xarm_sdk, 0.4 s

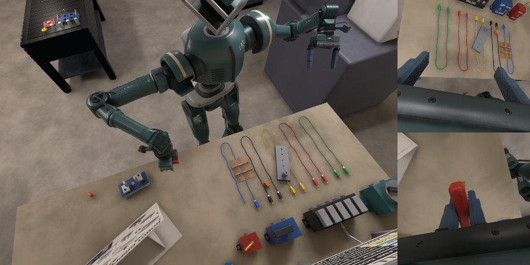R 292 -431 181, 0 -1 -100, -87 49 0, 16. L 343 339 321, 58 -45 -68, -42 -88 23, 110. Base. Camera 667 -466 1025, -45 22 -87, 56 83 -7
right.set_servo_cartesian([291.9, -431.3, 181.3, -179.8, -0.3, -119.2])
right.set_gripper_position(122)
left.set_servo_cartesian([343.3, 339.0, 321.3, 161.5, -44.4, -12.4])
left.set_gripper_position(850)
base.move(0.0, 0.0, 0.0)

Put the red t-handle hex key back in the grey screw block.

right.set_servo_cartesian([353.5, -342.5, 176.0, -179.7, 0.0, -83.8])
right.set_gripper_position(1)
left.set_servo_cartesian([343.1, 339.1, 321.2, 161.5, -44.4, -12.3])
base.move(-0.2, -0.1, 0.0)
